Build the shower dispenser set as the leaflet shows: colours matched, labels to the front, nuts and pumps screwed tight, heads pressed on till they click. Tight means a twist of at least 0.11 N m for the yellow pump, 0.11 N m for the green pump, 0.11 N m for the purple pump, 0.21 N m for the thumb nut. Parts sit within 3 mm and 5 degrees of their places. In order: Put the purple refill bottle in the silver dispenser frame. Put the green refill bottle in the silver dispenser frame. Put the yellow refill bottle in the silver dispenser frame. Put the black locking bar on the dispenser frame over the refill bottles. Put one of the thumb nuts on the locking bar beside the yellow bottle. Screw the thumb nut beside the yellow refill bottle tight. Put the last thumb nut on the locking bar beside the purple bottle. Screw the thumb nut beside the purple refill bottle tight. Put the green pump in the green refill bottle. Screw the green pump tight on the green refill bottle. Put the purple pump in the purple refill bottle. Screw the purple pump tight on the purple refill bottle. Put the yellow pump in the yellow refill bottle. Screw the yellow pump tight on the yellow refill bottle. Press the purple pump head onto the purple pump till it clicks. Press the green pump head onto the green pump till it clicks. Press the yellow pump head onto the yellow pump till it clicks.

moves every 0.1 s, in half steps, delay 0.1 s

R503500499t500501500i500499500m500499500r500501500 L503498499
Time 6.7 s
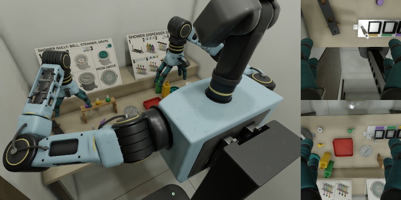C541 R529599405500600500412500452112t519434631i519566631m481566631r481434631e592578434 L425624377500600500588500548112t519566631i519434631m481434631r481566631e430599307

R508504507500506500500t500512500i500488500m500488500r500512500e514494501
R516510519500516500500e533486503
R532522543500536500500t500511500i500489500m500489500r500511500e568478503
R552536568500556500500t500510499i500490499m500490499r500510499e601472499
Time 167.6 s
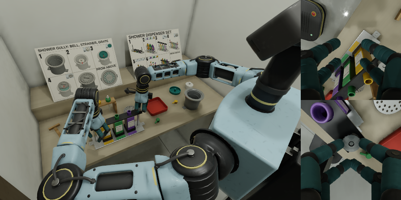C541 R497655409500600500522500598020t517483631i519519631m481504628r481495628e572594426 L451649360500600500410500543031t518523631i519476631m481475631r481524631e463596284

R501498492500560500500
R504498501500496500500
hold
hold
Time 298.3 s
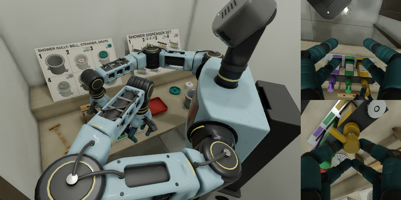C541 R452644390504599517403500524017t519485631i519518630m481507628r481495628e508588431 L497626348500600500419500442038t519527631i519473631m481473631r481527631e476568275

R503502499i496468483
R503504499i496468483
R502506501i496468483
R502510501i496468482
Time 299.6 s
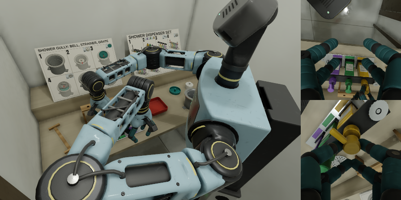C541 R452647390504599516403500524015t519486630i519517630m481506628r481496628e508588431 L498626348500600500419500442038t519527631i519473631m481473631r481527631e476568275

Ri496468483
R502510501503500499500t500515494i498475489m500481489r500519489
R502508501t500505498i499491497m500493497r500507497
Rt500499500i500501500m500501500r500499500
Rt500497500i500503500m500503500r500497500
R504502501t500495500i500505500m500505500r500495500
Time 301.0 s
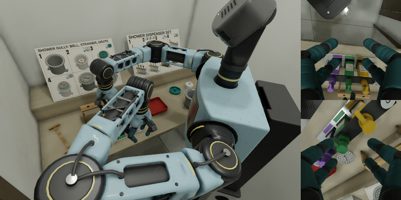C541 R460635391502599510403500523050t519467631i519533631m481532631r481468631e512585441 L497626348500600500419500442038t519527631i519473631m481473631r481527631e476568274

R590444518487500501500
R566460513489500500500
R540478507492500499500
hold
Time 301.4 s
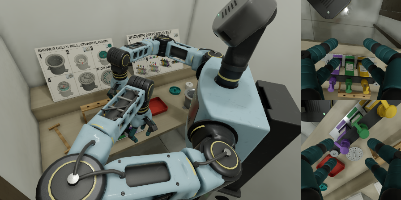C541 R475625394499600503403499523050t519467631i519533631m481532631r481467631e520582452 L498626348500600500419500442038t519527631i519473631m481473631r481527631e476568274

hold
R504498500
hold
hold
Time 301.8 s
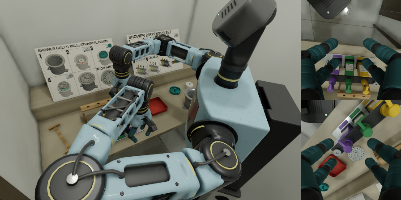C541 R477624394500600501403500523050t519467631i519533631m481532631r481467631e521582454 L497626348500600500419500442038t519527631i519473631m481473631r481527631e476568275

hold
hold
hold
hold
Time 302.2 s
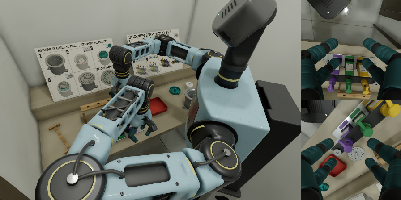C541 R477624394500600501403500523050t519467631i519533631m481532631r481467631e521582454 L497626348500600500419500442038t519527631i519473631m481473631r481527631e476568275

hold
hold
hold
hold
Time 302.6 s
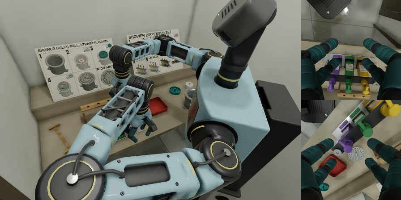C541 R477624394500600501403500523050t519467631i519533631m481532631r481467631e521582454 L497626348500600500419500442038t519527631i519473631m481473631r481527631e476568275

done
